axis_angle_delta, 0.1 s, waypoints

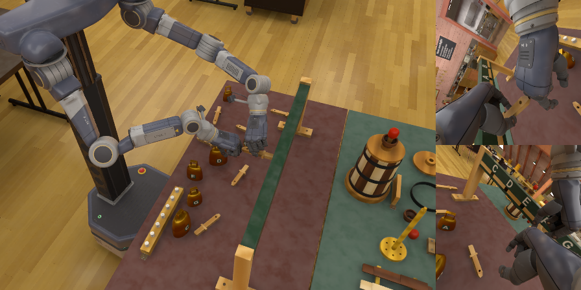R 588 56 192, 13 8 -99, 83 54 16, 18, tips 15 24 125, 15 70 126, 6 43 74, -10 40 66, -22 39 60. L 685 65 256, 31 3 -95, -16 99 -2, 5, tips 15 -33 124, 15 -61 126, 7 -45 63, -10 -43 56, -22 -41 51. Base. Camera 1001 -748 1256, -34 57 -75, 86 51 0

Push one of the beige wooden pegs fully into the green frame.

right position: 0.2 0.1 0.1; rotation: 0.70 -0.67 -0.24 0.1; gripper: 1.7; thumb: 0.0 0.0 0.0; index: 0.0 0.0 0.0; middle: 0.0 0.0 0.0; ring: 0.0 -0.1 0.0; little: 0.0 0.0 0.0
left position: 0.1 0.0 0.0; rotation: 0.30 -0.95 0.04 0.1; gripper: 0.0; thumb: 0.1 -0.8 -0.2; index: 0.1 0.8 -0.2; middle: 0.0 0.0 0.0; ring: 0.0 0.0 0.0; little: 0.1 0.1 0.1
